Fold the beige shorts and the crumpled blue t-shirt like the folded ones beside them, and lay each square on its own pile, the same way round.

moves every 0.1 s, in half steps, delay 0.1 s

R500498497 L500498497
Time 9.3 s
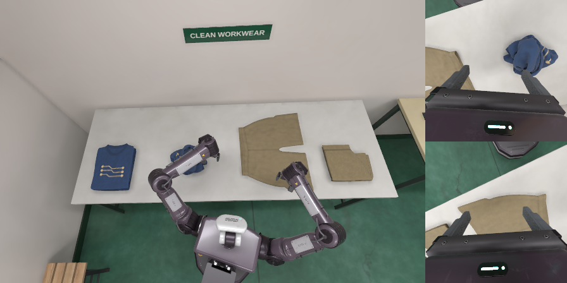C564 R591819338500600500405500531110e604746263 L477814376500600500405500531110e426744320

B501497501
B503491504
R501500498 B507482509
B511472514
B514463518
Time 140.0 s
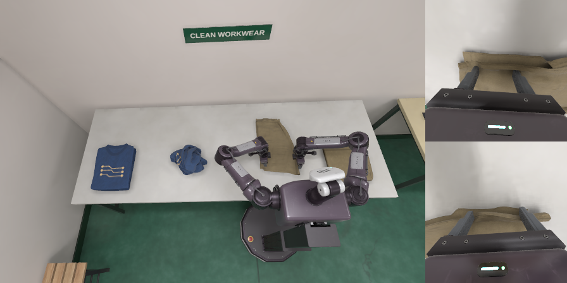C564 R637884394520598500501500400095e683778379 L578887397526597498508500600070e501786367

R534498497
R533498499
R530500499
R524500500
R520498499
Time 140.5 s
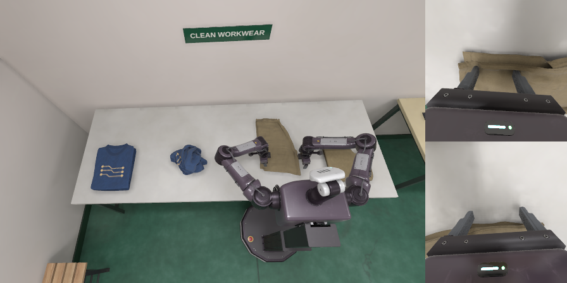C564 R646884393520598500501500400095e691777375 L578887397526597498508500600070e501786367

R516498500
R511498499
hold
hold
hold
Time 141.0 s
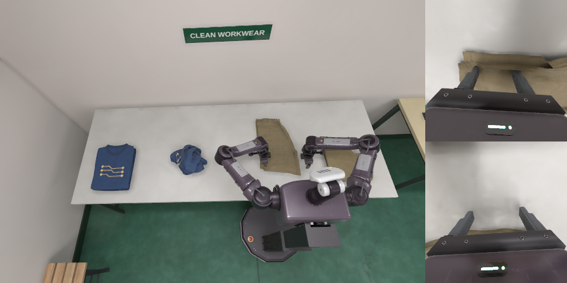C564 R650884394520598500501500400095e694777374 L578887397526597498508500600070e501786367

R500488503 L498490499
R500476506 L499476502
R500466513502500501500 L498464506502498501500
R497462521502500504497 L497458510502498504505
R492466528499500510500 L498460517501498508500
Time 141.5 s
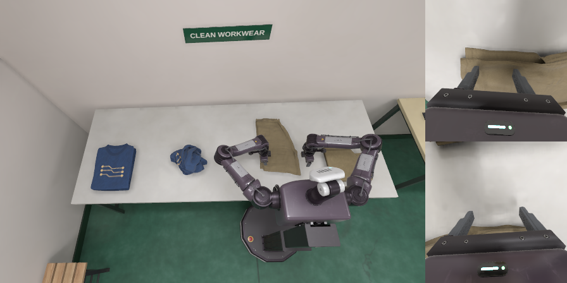C564 R649879396519598501501501400095e695774373 L577881398525597498507500600070e500784366

R487474531500500513500e505488494 L499466523499496510508
R480478536500500513500e494490500 L500470531499494510500
R473480537500500513496e492494503 L498474533501496511511
R465480544501500514500 L499476538501496511500
R461484546501500514500 L499480544501496511503
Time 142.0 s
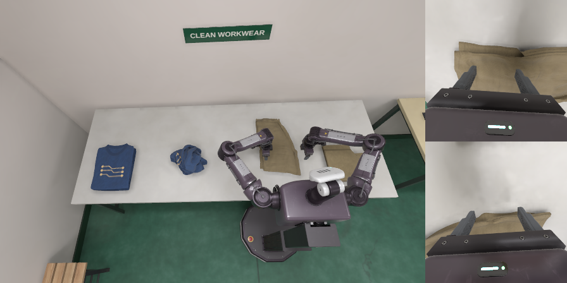C564 R644872407508600500501500400088e696771372 L577873406516599499504500600081e505779370

R454488550501500514500 L502484549501496511500
R453492552500500513497 L504490554501494511500e554486526
R461496543499502510500 L503494545501496508500
R472498529501500508500 L501496530502498507500
R485498514502500504500 L501498511
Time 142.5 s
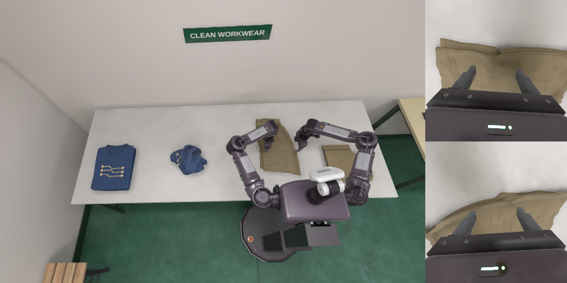C564 R633870420496600500500500400085e689772376 L577870420506600500500500600084e517775376

hold
hold
hold
hold
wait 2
L500500497
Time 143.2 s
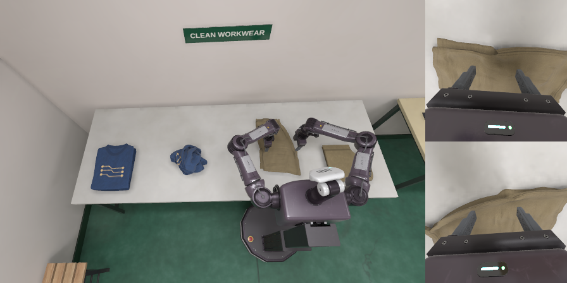C564 R632870421495600500500500400085e688773376 L578870421505600500499500600084e519775377

hold
L500500497
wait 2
R497510497 L501510498
R494524498500500497500 L500522500500500503500
R493534499500502497500 L499532502499502504500
R493538499500502497500 L499538504499502504500
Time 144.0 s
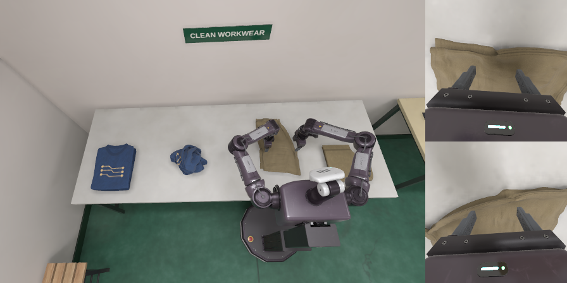C564 R631872421496600500500500400085e686774377 L578873421504600500499500600084e520777377

R493540499501502496500 L500540503500502503500
R491540498501502496500 L500538503502502504500
R491534498500502497500e472514511 L499532502
R494526498e478512507 L499524502500502503500
R497512497501500498500 L500514500
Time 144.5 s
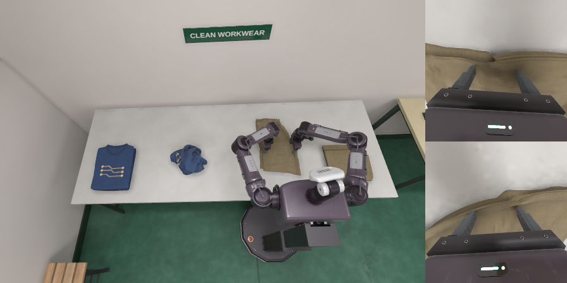C564 R629883421499600500498500400085e680779379 L578883422501600500501500600084e525782379

R500504497
hold
hold
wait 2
R500500497 L498500499
R500502497 L498502499
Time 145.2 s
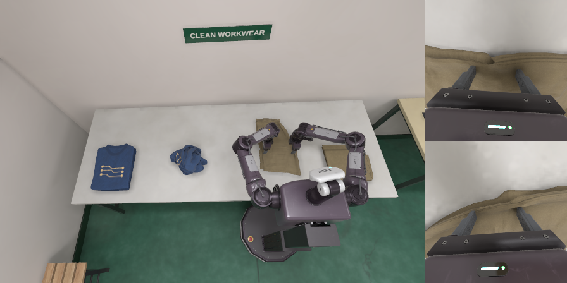C564 R628885421500600500498500400085e679780380 L578885423500600500502500600084e527783379

R500504497 L500504497
L500504497
R501504498 L500504497
R500506497
R500506497 L500500497
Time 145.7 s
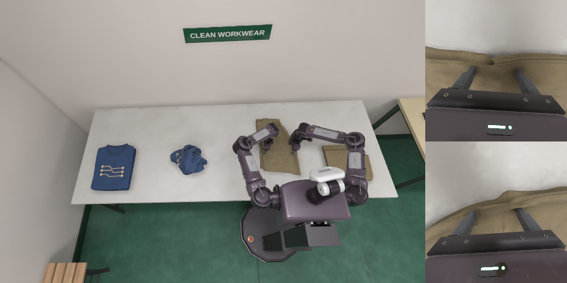C564 R628886421500600500498500400085e679781380 L578886423500600500502500600084e527784379

R500504500 L500502497
R500504497500500500490 L500504497500500500493
R500504497500500500490
R500506497500500500490
L500502497500500500504
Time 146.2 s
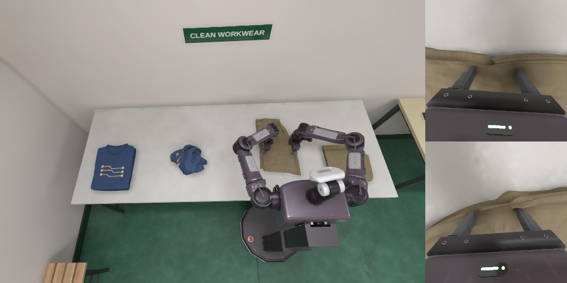C564 R628887422500600500498500400085e679782380 L578887423500600500502500600084e527784379

R500504497 L498504499
R500504497500500500504
R500506497500500500497 L498504499500500500495
hold
L498502499500500500493
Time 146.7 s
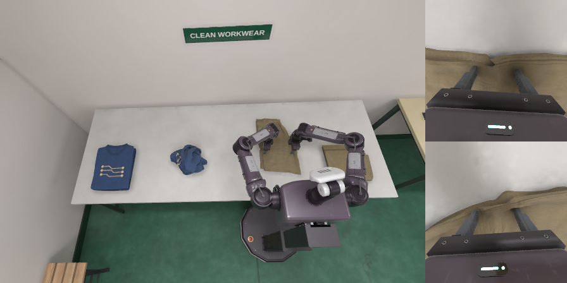C564 R628887422500600500498500400079e679782380 L578887422500600500502500600077e527784379

L498504499500500500504
hold
L500502497
R501504496500500500492 L500502497499500502495
L498504499
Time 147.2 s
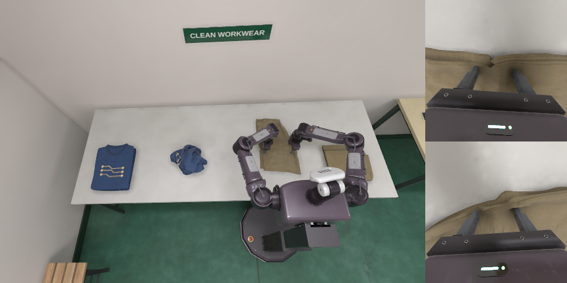C564 R628887422500600500498500400066e679782380 L578887423500600500502500600071e527784379

R501506498 L500504497500500500494
hold
R501506496498500499503
hold
R501504496500500500495 L498504499500500500494
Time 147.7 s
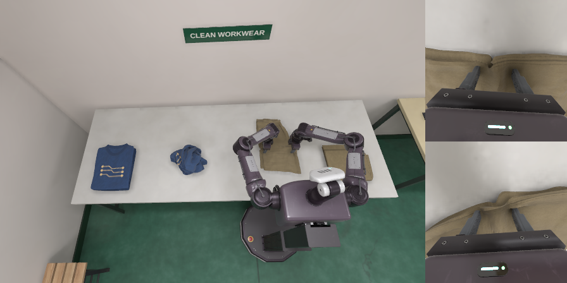C564 R628887422500600500498500400065e679782380 L578887423500600500502500600066e527784379

hold
R500506497
hold
R501506496
hold
R501506496500500500493 L498504496500500500494
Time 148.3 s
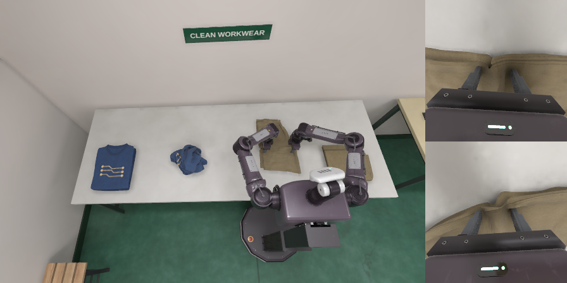C564 R628887422500600500498500400060e679782380 L578887423500600500502500600060e527784379

hold
hold
hold
hold
L498504499
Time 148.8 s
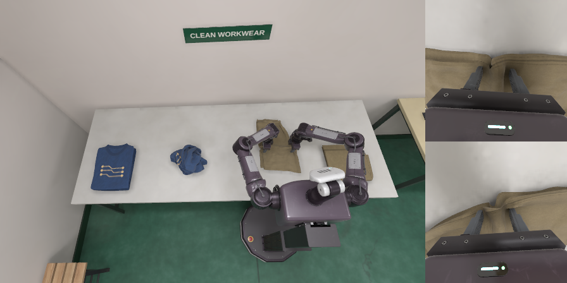C564 R628887422499600500498500400054e679782380 L578887422501600500502500600054e527784379

R500504497498500499495 L498504499499498502493
hold
R501506496 L498504496500500500500
R501506496 L498504496500500500503
hold
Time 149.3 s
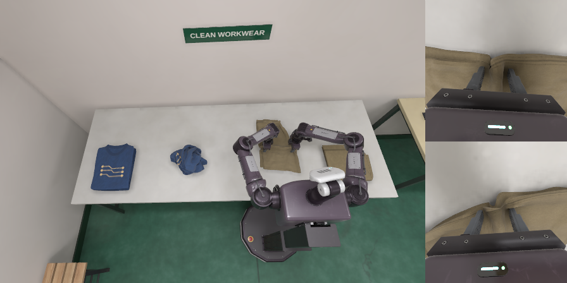C564 R628887422500600500498500400053e678782380 L578887423500600500502500600048e527784379

hold
R501506496500500500493 L500506497500500500495
hold
L497504497500500500490
L497504497500500500490
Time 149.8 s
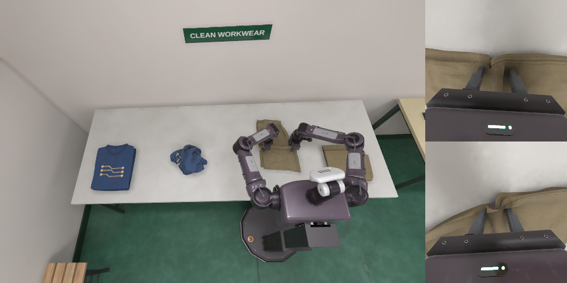C564 R628887422500600500498500400042e679782380 L578887423500600500502500600051e527784379

L498506499499500502504
hold
R501504496500498500495 L498504496500500500497
hold
R500506497
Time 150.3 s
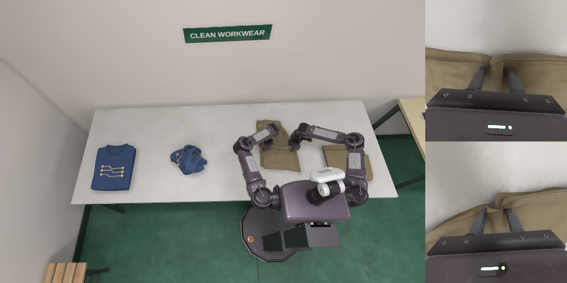C564 R628887422499600500498500400042e679782380 L578887423500600500502500600045e527784379

hold
L498506499
L498506499
hold
hold
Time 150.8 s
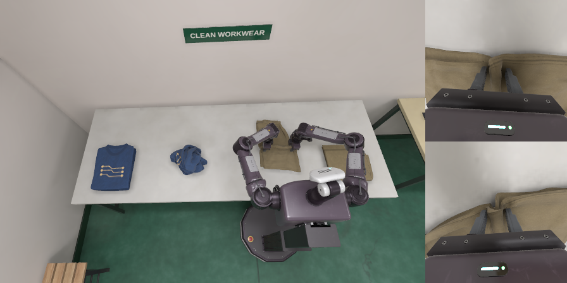C564 R628887422499600500499500400038e679782380 L578887423500600500502500600038e527785379

R501506496498500499492 L498506499500500500492
hold
R501506496500500500503
hold
hold
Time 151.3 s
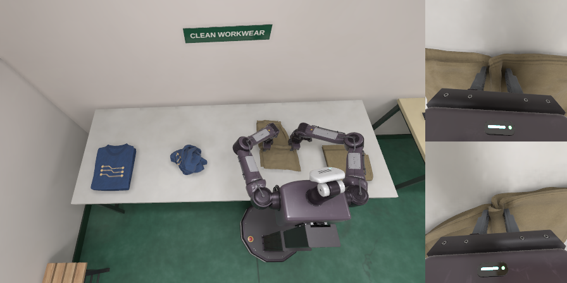C564 R628887422500600500498500400030e679782380 L578887423500600500502500600038e527785379

L498504496
R501506496498500499490 L498504496499500502495
R501506496498500499490
R501506496500500500490 L497506497
hold
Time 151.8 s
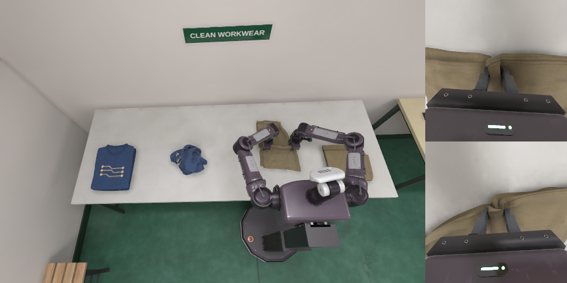C564 R628887422500600500498500400033e679782380 L578887423500600500502500600026e527784379

hold
R501506498498500499503
R500506497498500499496 L498506496500500500493
R501506496
L497508497500500500493
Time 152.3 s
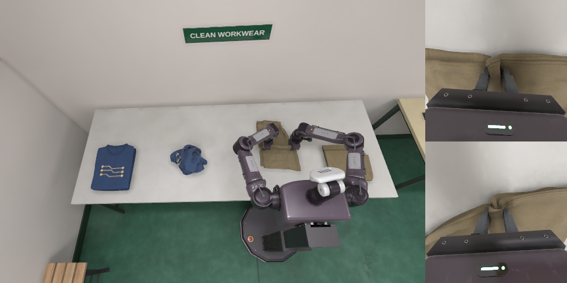C564 R628887422500600500498500400028e678782380 L578887423500600500502500600026e527784379

hold
L498506496
hold
R501506496500500500490 L498508496499500502493
R501506496500500500490
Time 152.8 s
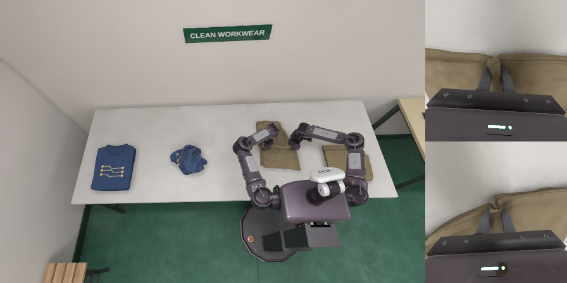C564 R628887422500600500498500400021e679782380 L578887423500600501502499600020e527784379

L498506496
hold
R500500500500500500500 L500500500500500500500
hold
R500502497500500500503
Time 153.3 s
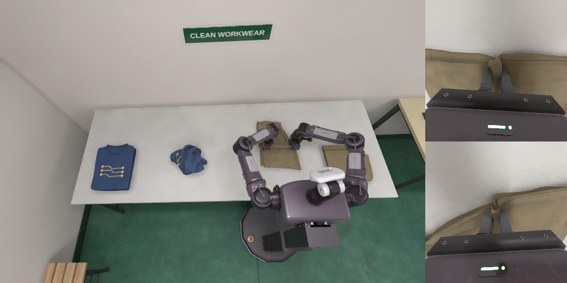C564 R628887422499600500498500400013e679782380 L578887423500600500502500600014e527784379

hold
hold
R500500497500500500493 L500502497500500500493
R500500497500500500492 L500502497500500500493
R500500497500500500492 L500500497500500500493
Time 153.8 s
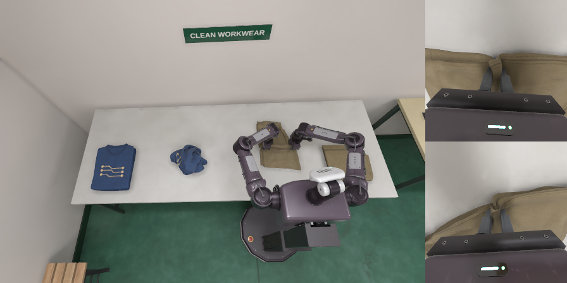C564 R628887422499600500498500400016e679782380 L578887423500600500502500600014e527784379

R500502497500500500492
R500502497500500500495 L500502497500500500494
R501502496500500500495 L500502497500500500494
R501502496500500500495 L500502497500500500494
hold
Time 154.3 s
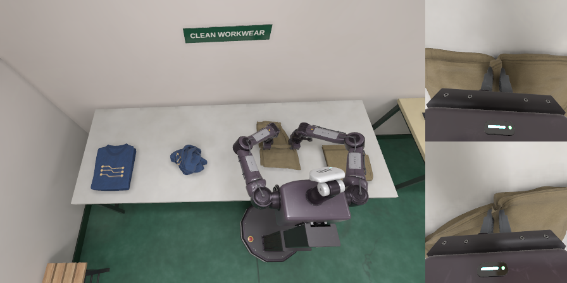C564 R628887422499600500498500400010e679782380 L578887423500600500502500600011e527784379

hold
R501502498501500498495
R501502498501500498495
hold
hold
R501504498500500500500
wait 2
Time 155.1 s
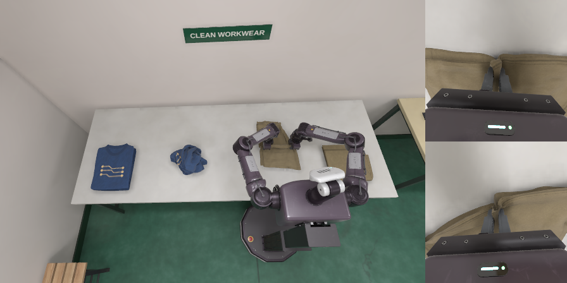C564 R628886422499600500498500400009e679782380 L578887423500600501502499600010e527784379

R501496498 L498494499
R501488498 L498486499
R501480498 L500478497
R501472498 L500470497
R500462497 L500462497
R500456494498500499500 L500456497
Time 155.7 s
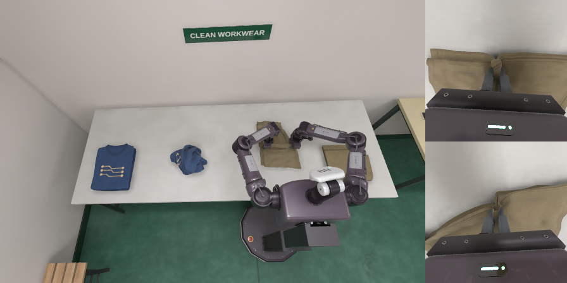C564 R628883422499600501498501400008e680780379 L578883423500600500502500600010e526782379

R500448497 L500450497
R501444498 L498442499
R501440498 L498440496e507456498
R500438497 L500438497e508450497
R500438497e494460495 L500438497e507456495
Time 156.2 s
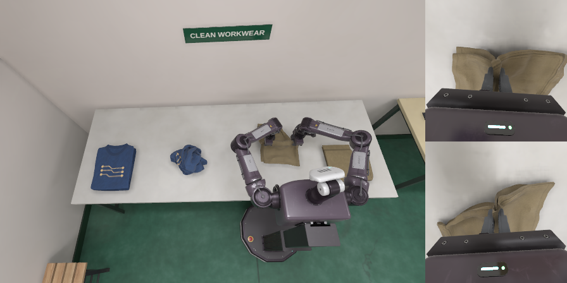C564 R628868422500600500498500400008e683772378 L578868423500600500502500600010e524773378

R500438497501498498500e488448492 L500438497e509450492
R498436499504498498500e492452491 L498436499503500500500e506452490
R500434500506500500500e498454487 L500434500506498500500e503454487
R502434501507500501500e497450485 L500434503507498501500e503452484
R502434504508500499500e497456485 L499432504508500499500e500456484
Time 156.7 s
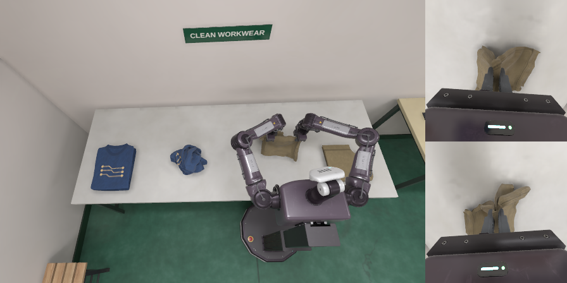C564 R628851422500600503499503400008e683759375 L578851423500600503502497600010e524759375

R500432506510500498500e497462485 L500432506508500499500
R498432509510500501500e493454481 L500434506510500501500e503462481
R499436510510500501500e493458481 L499436507510500501500e507456480
R501440508511500499500e495470485 L501438508510500501500e506464481
R501444511511500499500 L499444510510500501500e505474485
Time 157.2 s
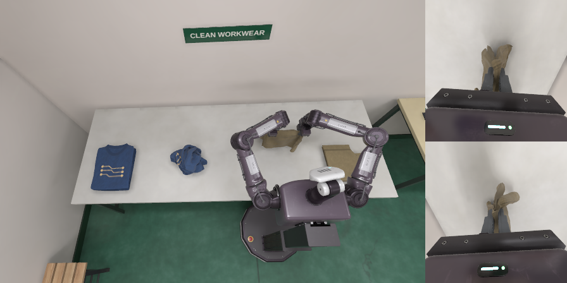C564 R628833425500599512499512401008e683746369 L578833425500599512501488599010e523747369

R500450516511500499500 L498450514511500499500
R498452527516500500500 L498452527517498499500
R496454541521498500500 L497454537521498500500
R497456553524498500500 L495456549524498500500
R496462560526498501500 L495462559524498500500
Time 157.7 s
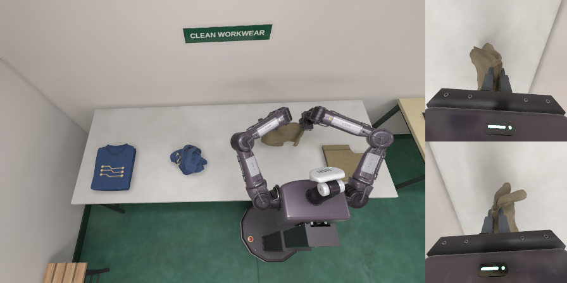C564 R628819432500597525500525403008e683741365 L577819432500597525500475597010e522741365

R495472564524498500500 L495472561523498501500
R495484564524500500500 L496482560523500501500
R498492561521500500500 L497490558521500500500
R500494555518498500500 L498494554518500500500
R500494550516500500500 L498498548516500500500
